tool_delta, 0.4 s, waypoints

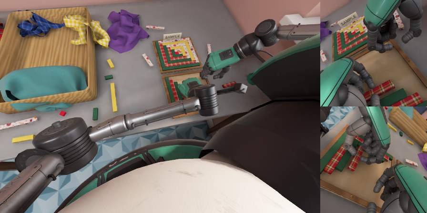R 233 459 327, 0 100 -1, -99 0 -11, 10, tips 17 29 106, 17 65 108, 6 43 74, -10 40 66, -21 39 59. L 160 479 252, 19 98 2, 21 -2 -98, 4, tips 18 -33 107, 18 -59 108, 7 -45 63, -10 -42 56, -22 -42 51. Base. Head -27 61. Camera 493, 5 92 39, 100 -6 0

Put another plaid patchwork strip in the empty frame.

R500500500500500500501t500500500i500500500m500500500r500500500l500500499 L494507501500500500498t500499499i500500500m500500500r500500500l500500500
